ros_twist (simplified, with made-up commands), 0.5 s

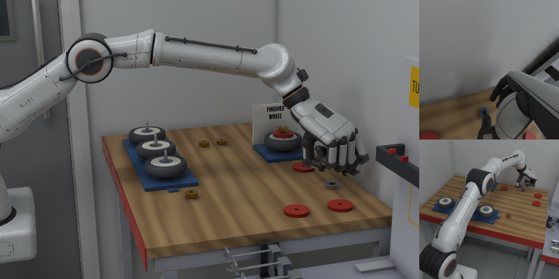R 874 -218 33, 7 8 -99, 67 -74 -1, 23, tips 24 35 154, 24 98 156, 9 62 105, -14 57 94, -30 55 85. Base. Camera 220 -1579 590, 24 92 -30, 97 -26 -2

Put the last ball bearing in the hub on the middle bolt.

twist: {linear: {x: 0.000, y: 0.001, z: -0.020}, angular: {x: 0.00, y: 0.00, z: 0.00}}
gripper: {position: 0.023}
thumb: {thumb_x: 0.000, thumb_y: 0.000, thumb_z: 0.000}
index: {index_x: 0.000, index_y: 0.000, index_z: 0.000}
middle: {middle_x: 0.000, middle_y: 0.000, middle_z: 0.000}
ring: {ring_x: 0.000, ring_y: 0.000, ring_z: 0.000}
little: {little_x: 0.000, little_y: 0.000, little_z: 0.000}
cmd_vel: {linear: {x: 0.000, y: 0.000}, angular: {z: 0.000}}
